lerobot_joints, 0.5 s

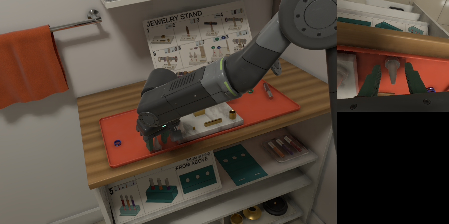R joints -75 33 87 -14 46 41, 298 505 32, 23 22 -95, -67 74 0, 39. Torso joints 253. Base. Camera -316 321 569, 81 18 -56, 15 -98 -11
{"j1.pos": -75.1, "j2.pos": 32.8, "j3.pos": 86.6, "j4.pos": -13.7, "j5.pos": 45.6, "j6.pos": 41.4, "grip.pos": 36, "t1.pos": 252.8, "forward.pos": 0.0, "left.pos": 0.0, "turn_left.pos": 0.0}

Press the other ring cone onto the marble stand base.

{"j1.pos": -74.9, "j2.pos": 34.1, "j3.pos": 86.8, "j4.pos": -14.0, "j5.pos": 43.9, "j6.pos": 41.6, "grip.pos": 36, "t1.pos": 252.8, "forward.pos": -0.1, "left.pos": 0.1, "turn_left.pos": 0.0}
